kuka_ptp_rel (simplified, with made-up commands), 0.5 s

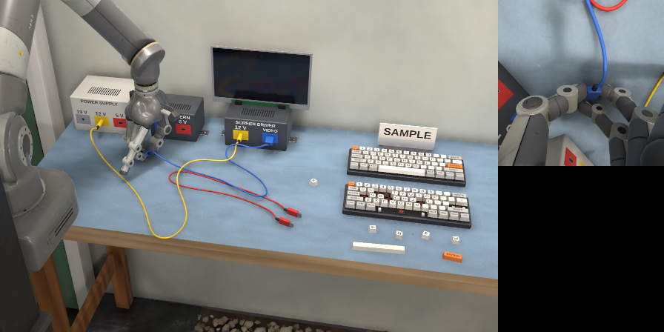R joints -15 51 -27 102 -131 -43 4, 605 -55 843, 1 1 -100, -89 46 0, 14, tips 0 -2 172, 30 121 160, 0 35 178, -30 5 175. Torso joints 813. Camera -732 -653 1822, 79 20 -58, 24 -97 0

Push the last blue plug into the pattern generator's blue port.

PTP_REL {A1 -0.42, A2 -2.22, A3 -1.06, A4 0.69, A5 0.10, A6 -2.04, A7 1.65}
GRIP(0.0)
